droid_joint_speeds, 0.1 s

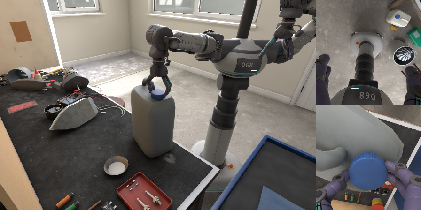R joints 107 4 -94 57 -103 102 52, 366 -405 259, 0 0 -100, 43 90 0, 38, tips 0 -26 96, 8 23 97, -8 24 96. L joints 135 9 84 79 134 100 -18, 276 -3 360, 0 0 -100, 0 -100 0, 83, tips 0 50 96, 8 -49 97, -8 -49 97. Torso joints 247. Camera 891 -415 528, -85 2 -52, 1 100 2

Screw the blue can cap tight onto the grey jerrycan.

[-0.05, -0.02, 0.02, 0.09, 0.02, -0.05, -0.05, 0.73, 0.000, -0.027, 0.019, 0.000, 0.025, 0.014, 0.000, 0.026, 0.015, 0.00, -0.01, 0.00, -0.01, 0.00, 0.00, 0.00, 0.00, 0.000, 0.000, 0.000, 0.000, 0.000, 0.000, 0.000, 0.000, 0.000, 0.000]
